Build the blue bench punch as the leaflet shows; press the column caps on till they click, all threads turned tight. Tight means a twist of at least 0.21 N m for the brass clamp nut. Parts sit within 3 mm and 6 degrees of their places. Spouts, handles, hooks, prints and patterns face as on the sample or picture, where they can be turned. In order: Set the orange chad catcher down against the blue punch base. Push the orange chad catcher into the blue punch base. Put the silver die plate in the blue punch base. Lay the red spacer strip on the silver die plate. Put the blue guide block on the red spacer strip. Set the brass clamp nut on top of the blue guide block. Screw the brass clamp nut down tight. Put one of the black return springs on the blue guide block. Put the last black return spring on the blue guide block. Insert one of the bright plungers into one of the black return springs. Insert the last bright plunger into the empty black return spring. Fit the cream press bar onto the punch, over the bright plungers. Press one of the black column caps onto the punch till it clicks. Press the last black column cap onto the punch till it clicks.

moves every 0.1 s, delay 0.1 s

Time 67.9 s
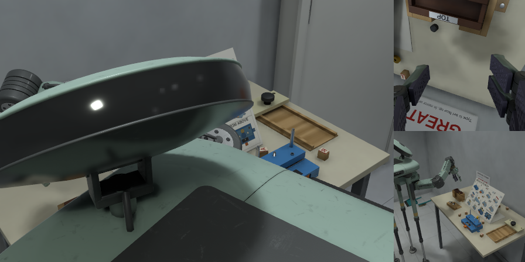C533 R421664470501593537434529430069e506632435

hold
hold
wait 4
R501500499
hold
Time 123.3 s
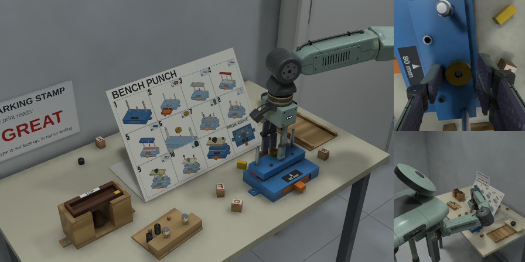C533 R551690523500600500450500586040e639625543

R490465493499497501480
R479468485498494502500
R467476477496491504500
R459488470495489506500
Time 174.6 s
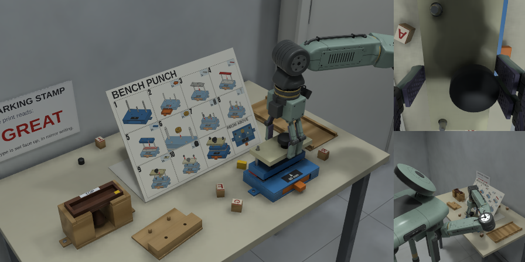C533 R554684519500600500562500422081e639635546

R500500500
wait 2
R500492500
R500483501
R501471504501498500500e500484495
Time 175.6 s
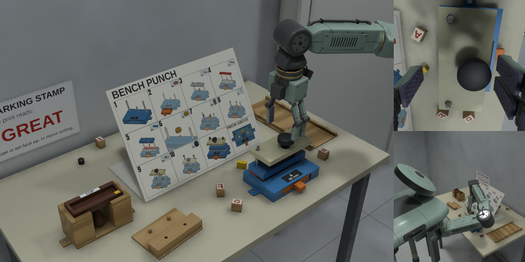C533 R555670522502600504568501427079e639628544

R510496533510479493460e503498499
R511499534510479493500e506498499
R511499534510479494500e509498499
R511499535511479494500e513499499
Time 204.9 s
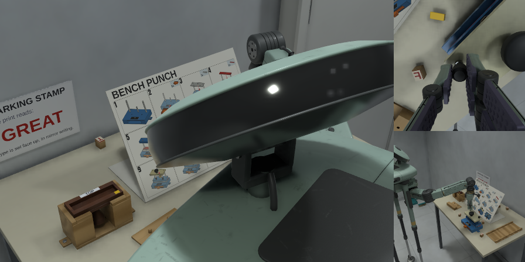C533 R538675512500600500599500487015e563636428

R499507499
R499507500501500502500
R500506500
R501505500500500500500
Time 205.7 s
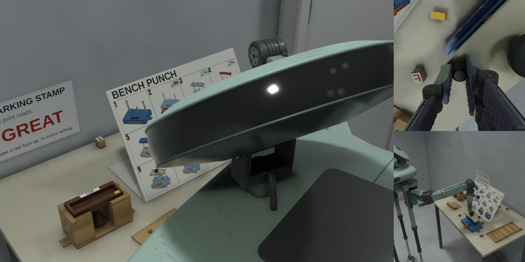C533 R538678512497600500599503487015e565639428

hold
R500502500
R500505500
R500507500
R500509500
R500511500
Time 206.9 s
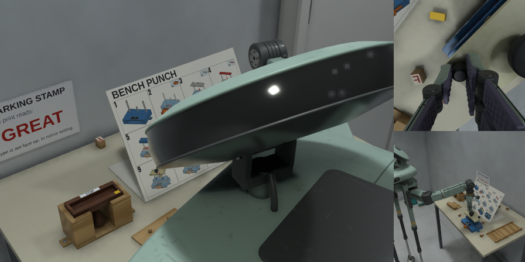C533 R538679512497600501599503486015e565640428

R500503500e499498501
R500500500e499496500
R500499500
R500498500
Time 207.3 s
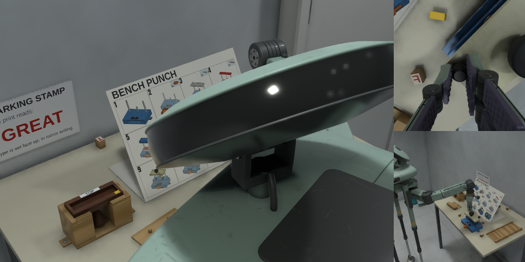C533 R538679512497600501599503487015e565639428

hold
hold
R500499500500500500510
R500500500
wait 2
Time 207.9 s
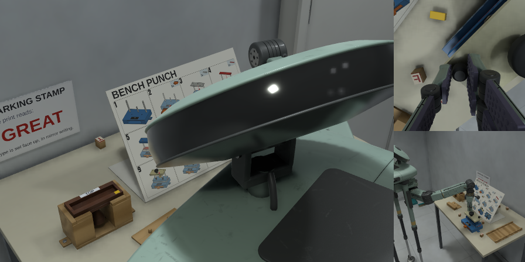C533 R538679512497600501599503486021e565639428

hold
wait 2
R500494500
R500487500500500500540
R499477498500500500540
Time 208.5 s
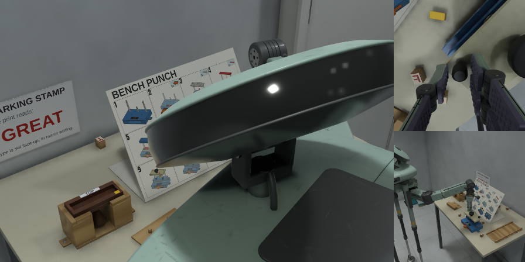C533 R538679512497600500599503487026e565639428

R498471494500500500540
R496464486500500500539e500481491
R496462479e503478487
R495462477e503479486
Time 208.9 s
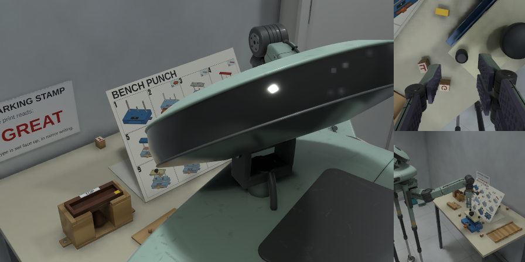C533 R537667509497600501599503487047e564634427

R495466479e502483489
R496475485e500488493
R498484490e500492495
R499493495
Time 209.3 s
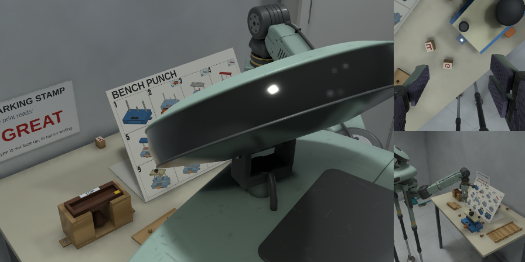C533 R535654501497600501599503487070e565626422

hold
hold
hold
R500500500
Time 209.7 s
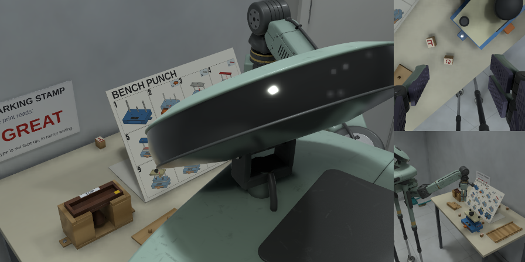C533 R535652500497600501599503487070e565625421

hold
hold
hold
hold
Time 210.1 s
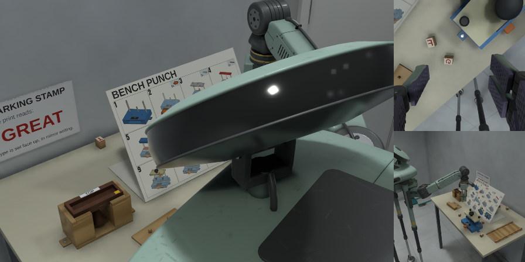C533 R535652500497600500599503487070e565625421

hold
hold
hold
hold
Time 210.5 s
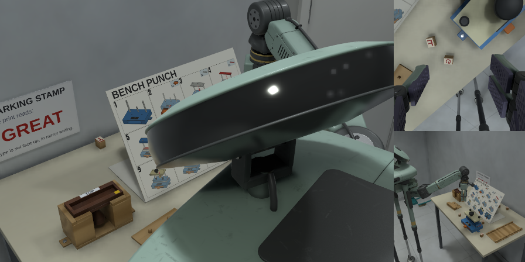C533 R535652500497600500599503487070e565625421

done
